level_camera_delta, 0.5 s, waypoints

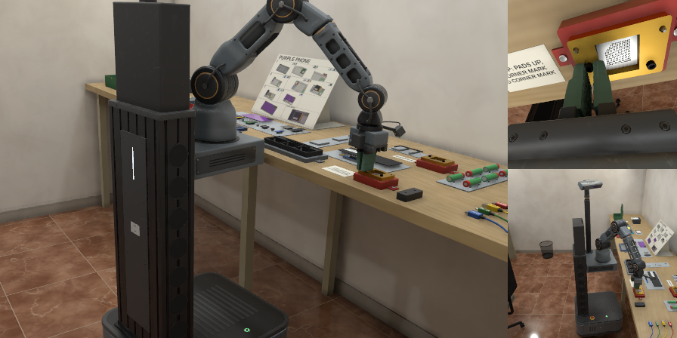R 324 378 1310, 0 100 0, 53 0 -85, 7. Base. Camera 422, 1 29 96, 100 -4 0

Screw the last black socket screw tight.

R496499509500577500493
